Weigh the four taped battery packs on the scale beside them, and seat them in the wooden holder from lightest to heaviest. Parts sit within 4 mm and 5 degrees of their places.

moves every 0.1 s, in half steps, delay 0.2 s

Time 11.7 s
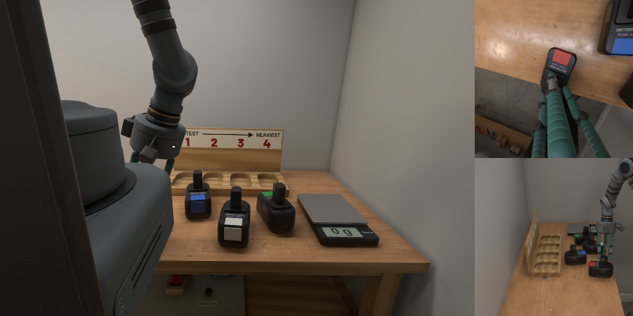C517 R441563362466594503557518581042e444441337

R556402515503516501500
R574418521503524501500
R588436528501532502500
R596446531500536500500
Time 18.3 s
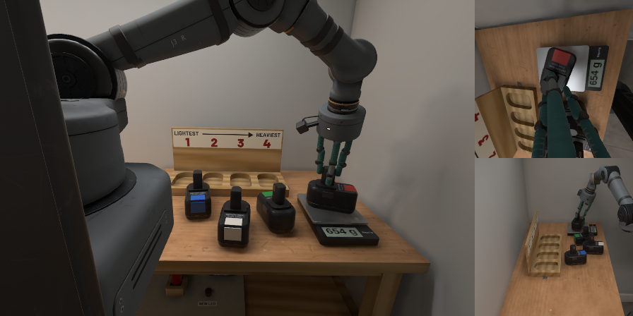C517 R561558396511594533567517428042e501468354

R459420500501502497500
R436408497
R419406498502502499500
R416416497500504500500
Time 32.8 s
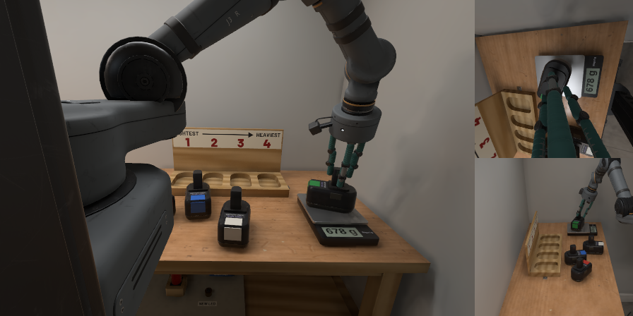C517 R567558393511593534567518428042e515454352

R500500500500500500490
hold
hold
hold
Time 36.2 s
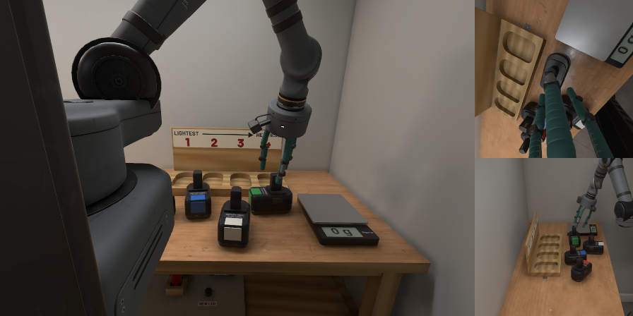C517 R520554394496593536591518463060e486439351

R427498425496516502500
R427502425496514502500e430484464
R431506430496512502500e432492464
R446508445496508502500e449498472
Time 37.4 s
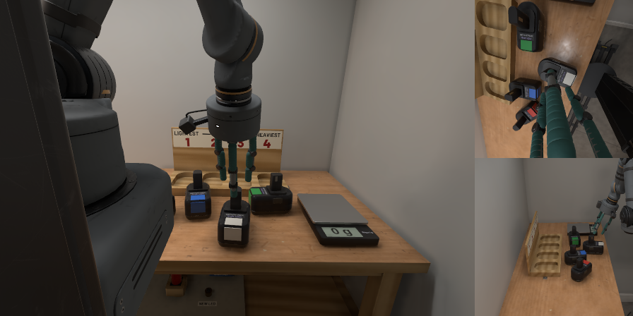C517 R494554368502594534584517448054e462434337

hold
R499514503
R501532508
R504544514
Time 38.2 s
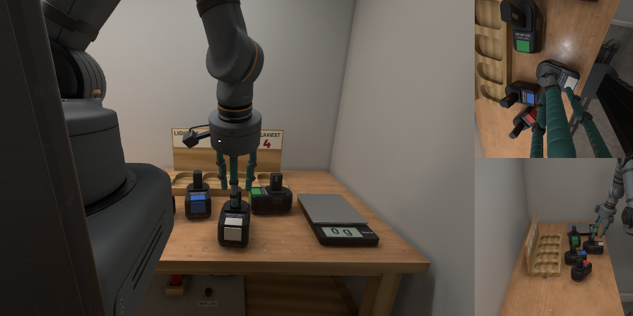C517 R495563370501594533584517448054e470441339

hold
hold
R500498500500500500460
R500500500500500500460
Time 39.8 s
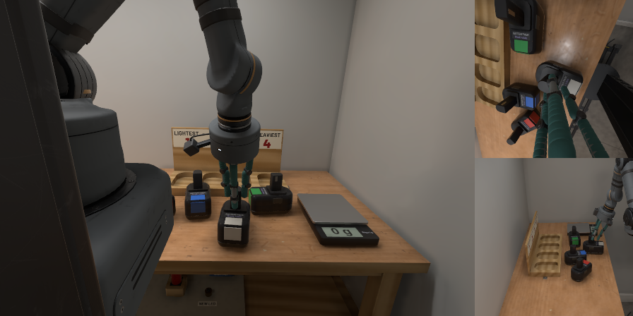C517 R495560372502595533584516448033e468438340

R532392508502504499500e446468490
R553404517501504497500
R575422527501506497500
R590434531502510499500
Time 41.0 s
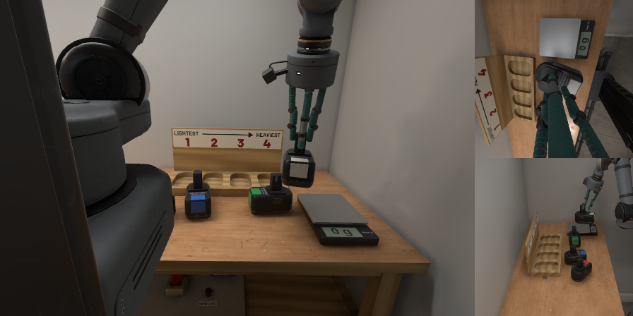C517 R541532388507595530573516433033e487440348

R576568526501508497500
R566566522501506497500
R550554516
R528538510
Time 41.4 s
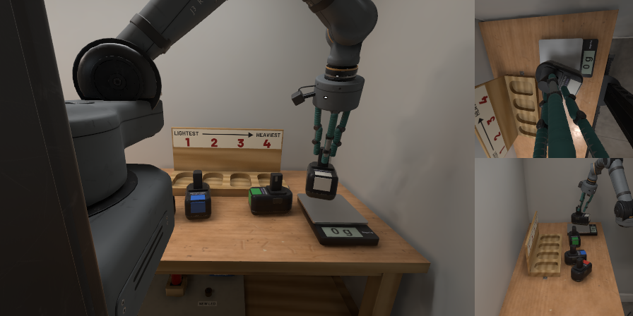C517 R558546394508595529568516429033e504452354

R510518504
R502504499
R499496498502502499500
hold
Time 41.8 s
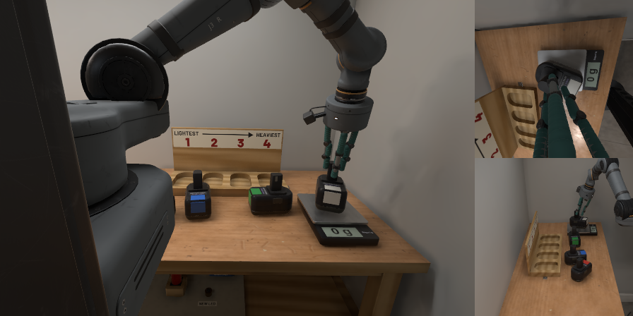C517 R564554396509595530568516428033e509456355

hold
R503502501501500497500
R505508502503500497500
R503510503
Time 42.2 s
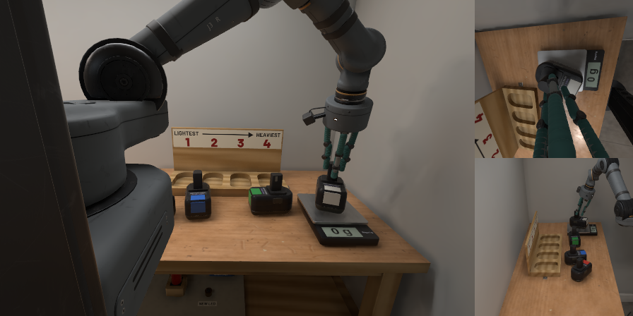C517 R564554396510595530567516428033e508456355

R503508501502500499500
R500506500
R499506498502500499521
hold
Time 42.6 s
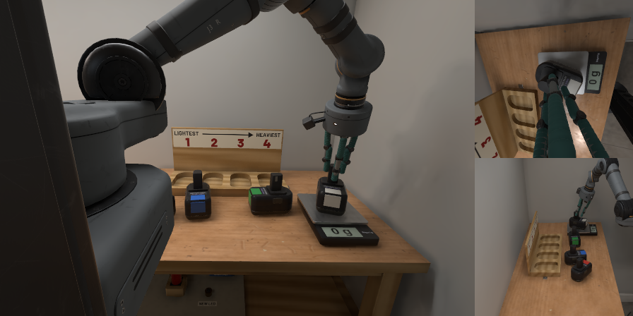C517 R565557397511594531567516428033e509458355

R498502501500500500500
hold
hold
hold
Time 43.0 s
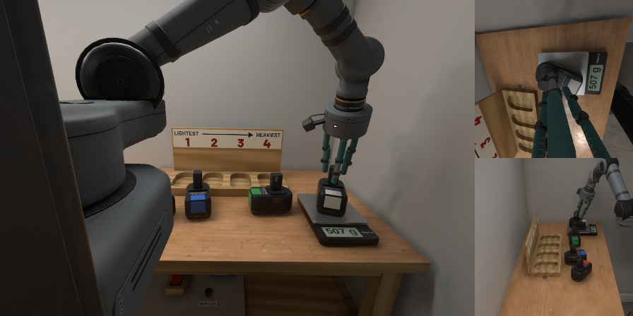C517 R565557396511594532567516428050e509458355

hold
hold
hold
hold
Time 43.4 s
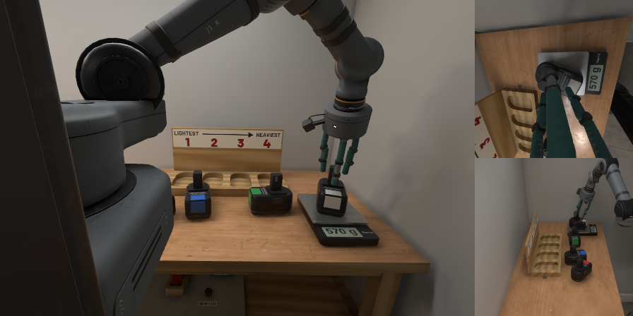C517 R565557397511594532567516428054e509458355

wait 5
R500500500500500500460
R500500500500500500460
R500500500500500500460
R500500500500500500460
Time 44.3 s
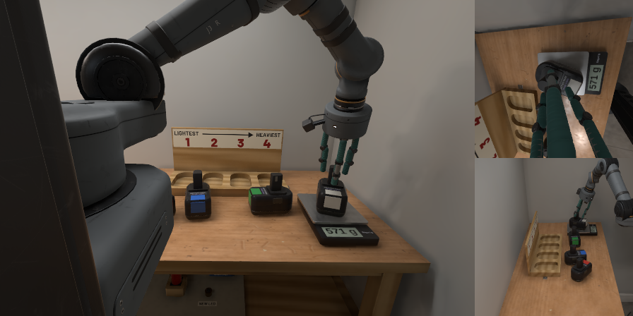C517 R565557397511594532567516428048e509458355

R500500500500500500460
hold
hold
hold
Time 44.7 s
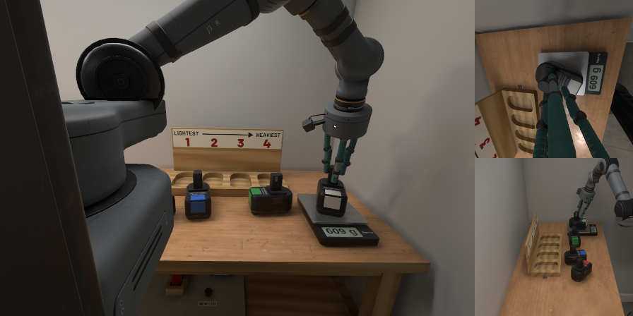C517 R565557397511594532567516428033e509458355

hold
hold
R492474497
R479446492
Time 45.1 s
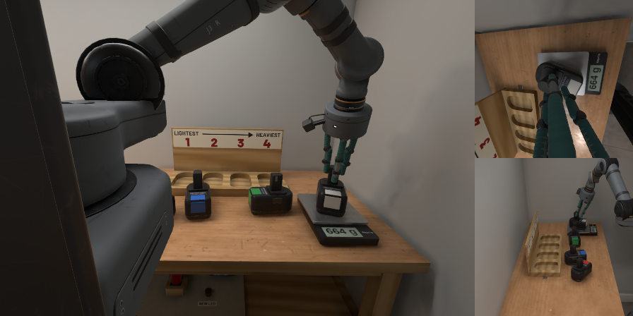C517 R565557397511594532567516428033e509458355

R459422485
R435414476500498500500
R423412472500496500500
R418420472500494500500
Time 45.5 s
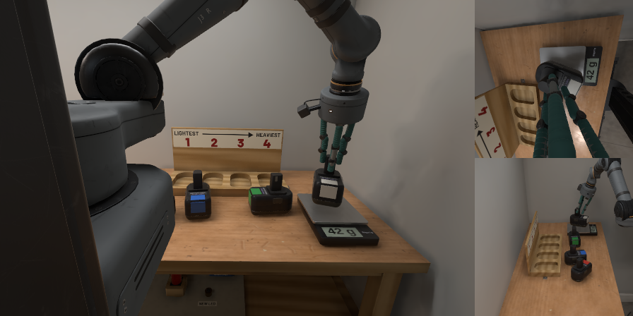C517 R557544394511594531568516428033e499448352

R411438470500494500500
R405458467498494501500
R397478463498492501500
R395490462498492501500
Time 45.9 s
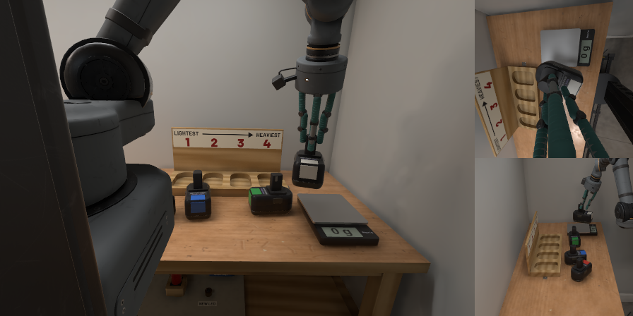C517 R538531387510594532571515431033e480437346

R393500463499492503500
R395508462499492503500
R400528464498494501500
R408548468498494501500
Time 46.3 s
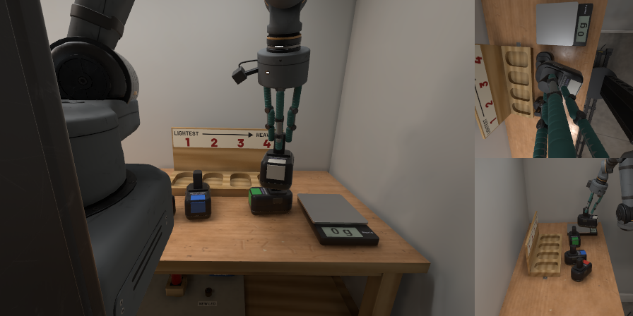C517 R516532379509594532574515435033e461431341

R417566474499494503500
R432578479e499514494
R454590485499498503500e529530501
R473594488e545544503
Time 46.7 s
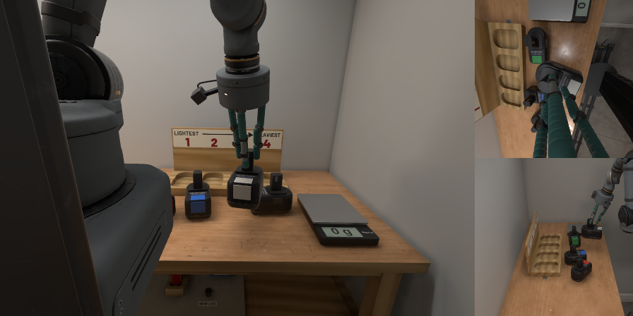C517 R498545374508594532576515437033e455432338

R488576492e538544503
R494554496e528536503
R499532498e517522504
R499518498e512516502
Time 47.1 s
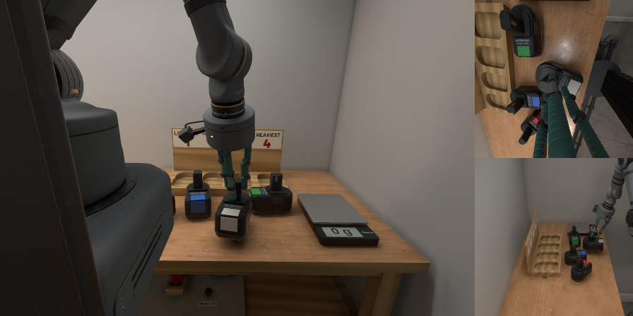C517 R494562372507595531577515438033e463441339

R499510498e506510499
R500508500502500499521
R500504500
hold
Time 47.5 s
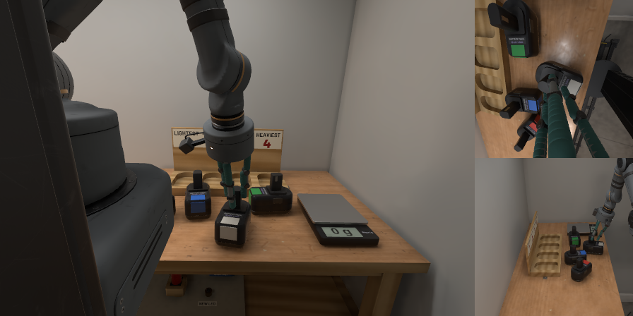C517 R494566371507595531577515438035e464443338

hold
hold
hold
hold
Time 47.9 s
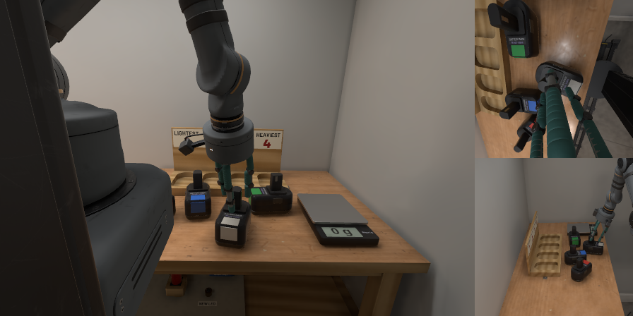C517 R494566371507595532577515438054e464443338

hold
R498474501
R493448505498498501500
R473438524500492500500
R450446545501484502500
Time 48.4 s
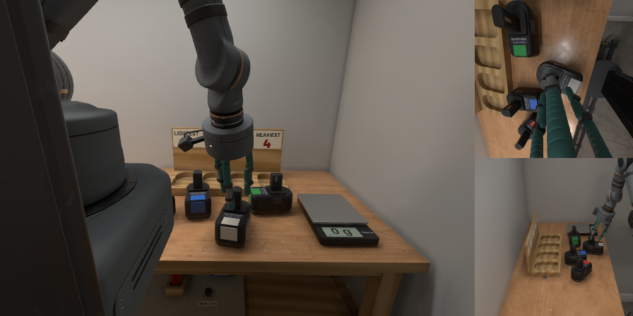C517 R493561372507595532577515438054e461439339

R428466561501474502500
R419486570503468501500
R416498573503466503500
R421502571503468503500
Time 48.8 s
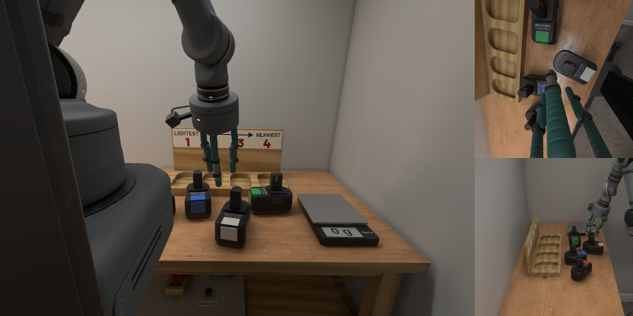C517 R480553384502594533586515452054e451434342

R440506554503476503500
R461506536503486501500
R481504517503494501500
R492500508
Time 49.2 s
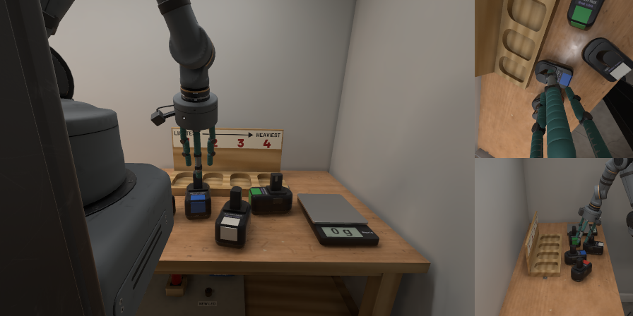C517 R467554395495594533593517468054e448436347

hold
hold
hold
hold
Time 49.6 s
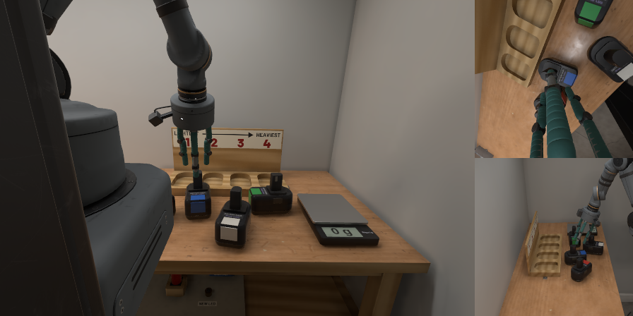C517 R466554396494594534593517469054e447436347

hold
R501502502
hold
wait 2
R502514504
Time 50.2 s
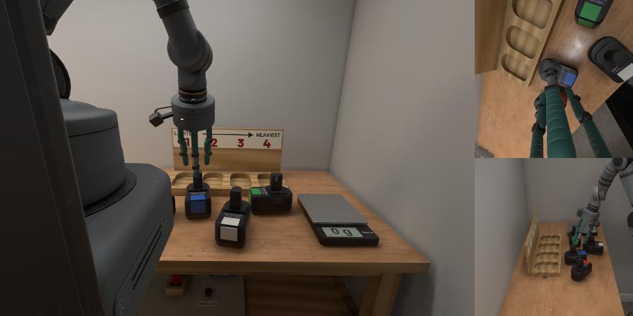C517 R466554396494594534593518469054e448436347

R501530508
R501542513500498500500
R502544514
R499538513
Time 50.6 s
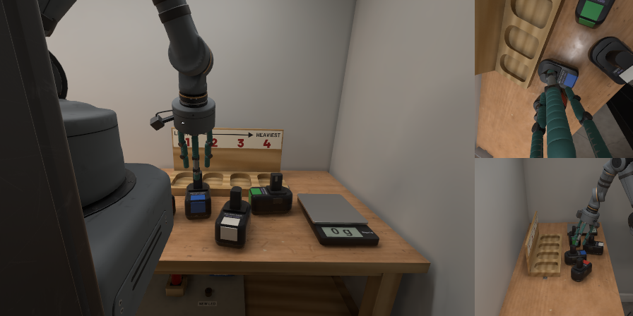C517 R466560398493594534593518469054e450440351

R498526510
R500514504
hold
hold
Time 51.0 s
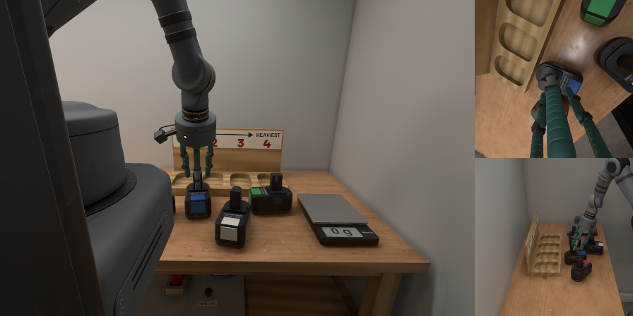C517 R466566400493594534594518469054e452445354

R500498500500500500460
R500500500500500500460
R500500500500500500460
R500500500500500500460
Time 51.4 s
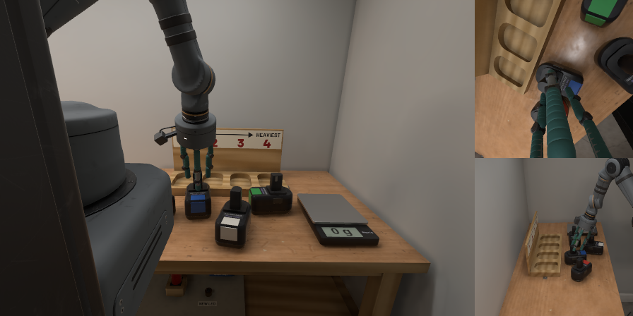C517 R466566400494594534594517469046e452445354

R499500498500500500460
R500500500500500500466
hold
hold
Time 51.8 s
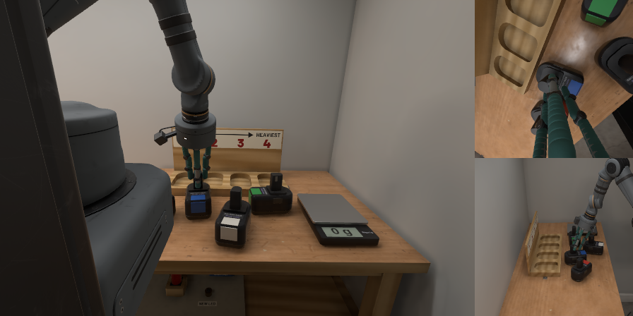C517 R466566400493594534594518470033e452445353

hold
hold
hold
hold
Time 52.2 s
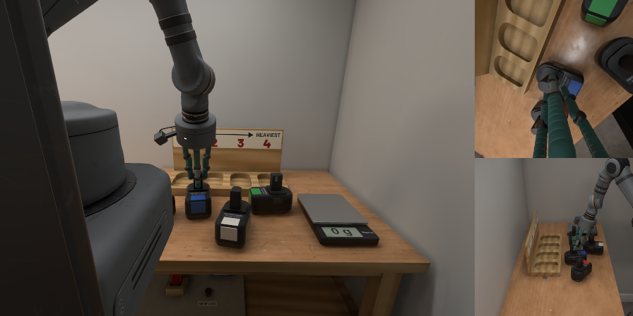C517 R466566400493594534594518470033e452445353

R504474498
R510444498
R520410502502502499500
R529388501
R540386498502504499500
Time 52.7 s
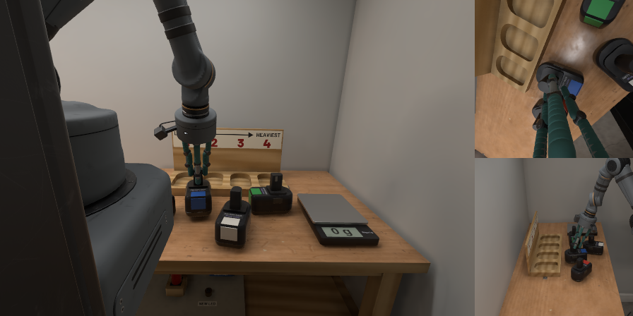C517 R467559399493594533594517469033e450438351

R550394496502506499500
R568410497502508499500
R586428498502512499500
R604456499502516499500
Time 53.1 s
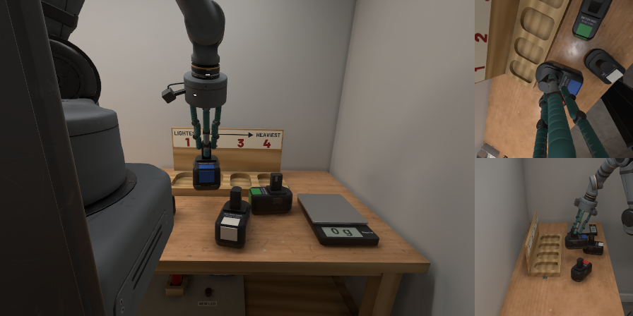C517 R476537399494594533592518466033e447431343

R612480498504518498500
R614494497501518497500
R613496495501520497500
R613496495501520497500
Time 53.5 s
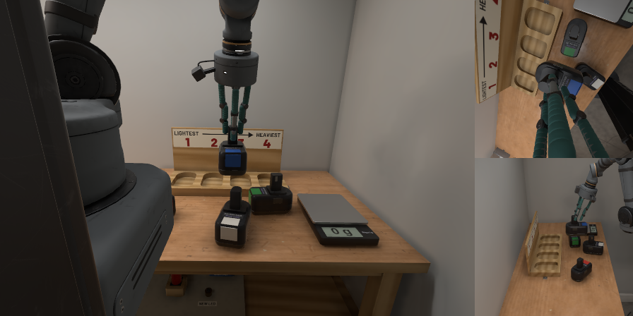C517 R498530399498594534588518456033e459432346

R613498495502520499500
R615496494500520500500
R613498495501520497500e571530513
R611504496501520497500
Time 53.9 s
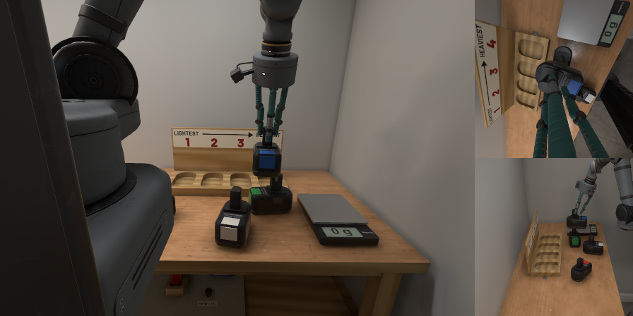C517 R522531398502594533581517444033e476436350

R604516495501518497500
R598538495501516497500
R588560497504512498500
R579570497502510499500
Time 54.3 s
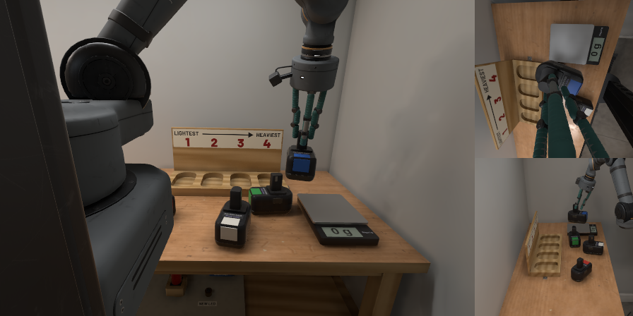C517 R548535398508595531572517432033e492444353

R570570496501508497500
R549556497
R525538498
R508518499
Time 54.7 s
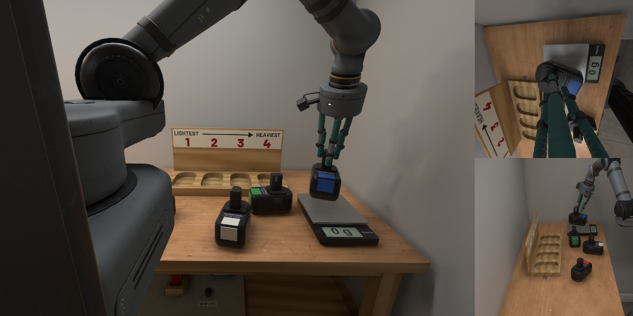C517 R562550397510594532568517428033e507454355

hold
R497496499500502500500
hold
hold
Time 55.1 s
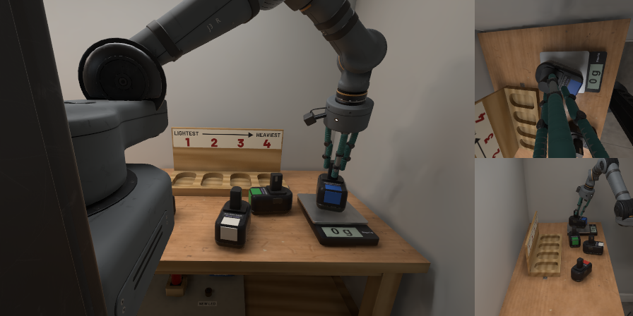C517 R565554397510594532568517428033e509456355

R500494500
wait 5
R498494496
hold
hold
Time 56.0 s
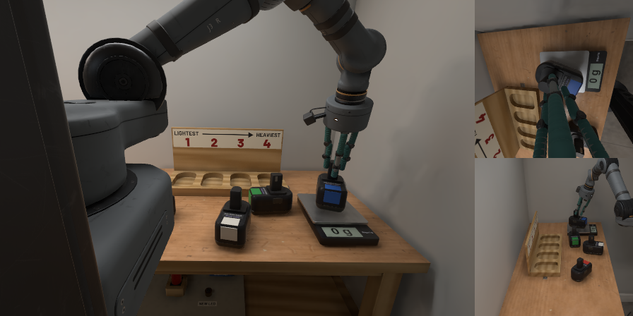C517 R565554397510594531567517428033e509456355

hold
R499502498
R500508496499498498500
R500512496
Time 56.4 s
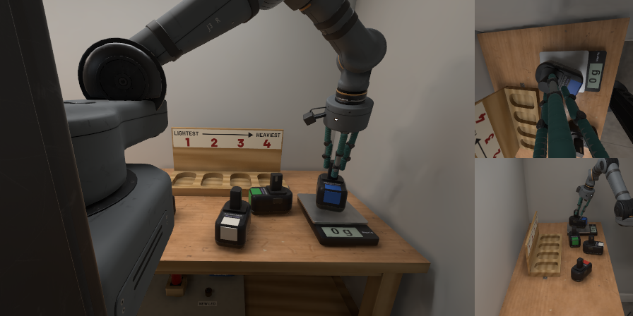C517 R565554397510594531567517428033e509456355

R498510496
R497506499
R500506500500500500521
hold
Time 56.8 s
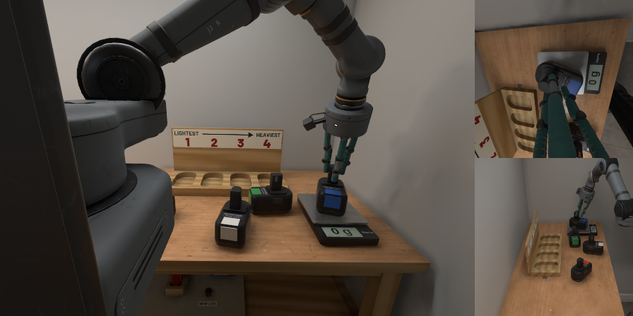C517 R565557396510595531568516428033e509458355

hold
hold
hold
hold
